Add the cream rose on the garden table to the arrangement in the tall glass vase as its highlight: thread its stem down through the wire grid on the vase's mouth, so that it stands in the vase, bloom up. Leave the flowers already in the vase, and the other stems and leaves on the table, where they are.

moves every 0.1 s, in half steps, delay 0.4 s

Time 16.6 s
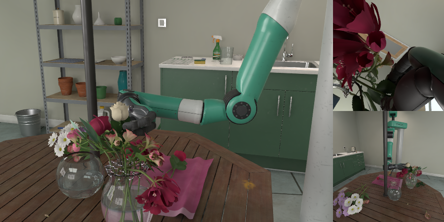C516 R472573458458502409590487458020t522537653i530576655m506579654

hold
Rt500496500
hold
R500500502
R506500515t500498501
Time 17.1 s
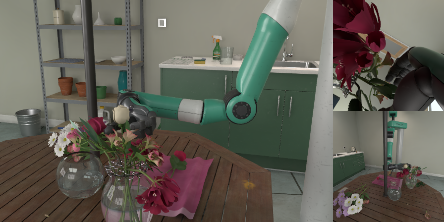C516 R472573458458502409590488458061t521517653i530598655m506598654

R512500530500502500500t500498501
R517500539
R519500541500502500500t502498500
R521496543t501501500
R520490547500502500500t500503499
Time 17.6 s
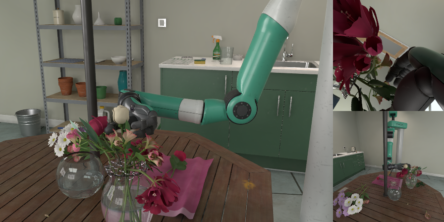C516 R473573460458502409590488458063t520515653i530599655m506599654

R524480551500504500500
R525470554498506500500t500503500
R526468552
R522470547500502500500
R516474536500502502500
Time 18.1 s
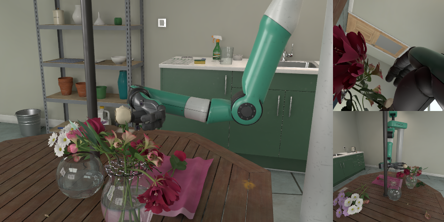C516 R479571472456502410589488456063t521515653i530599655m506599654

R511482524500502502500
R507492511
R502498502498500500500
R500500500
hold
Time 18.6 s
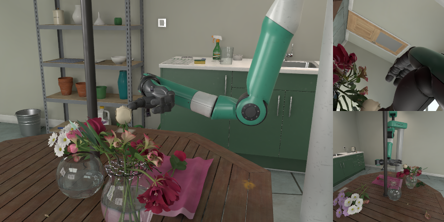C516 R484564485452502412587488452061t521517653i530599655m506599654

hold
hold
hold
hold
hold
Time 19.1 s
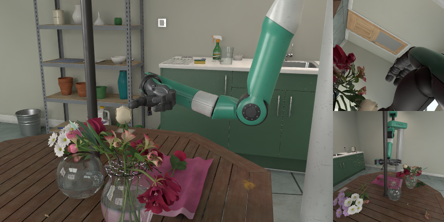C516 R485563486452501412587488452061t521517653i530599655m506599654

hold
hold
hold
hold
hold
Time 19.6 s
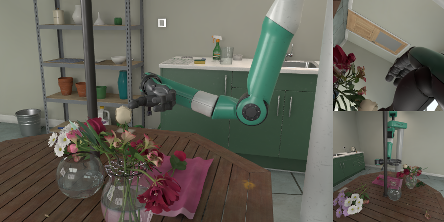C516 R485563486452501412587488452061t521517653i530599655m506599654

hold
hold
hold
hold
hold
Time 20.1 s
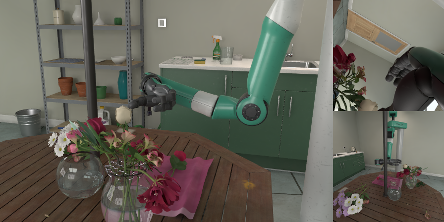C516 R485563486452501412587488452061t521517653i530599655m506599654

done
